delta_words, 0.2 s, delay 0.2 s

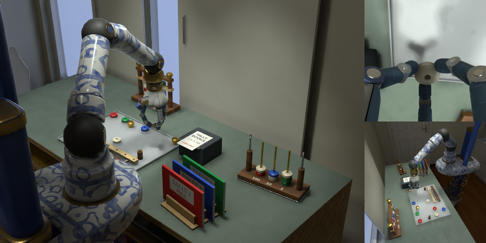R -111 931 1660, 0 100 1, -40 -1 92, 27, tips 0 -19 146, 20 11 145, -20 11 147. Base. Camera 1029, -1 49 87, 100 1 0

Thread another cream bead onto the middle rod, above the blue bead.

R right 102 up 44 near 65 tipaway 0 close 15t500509496i487496495m515492493 B500500500
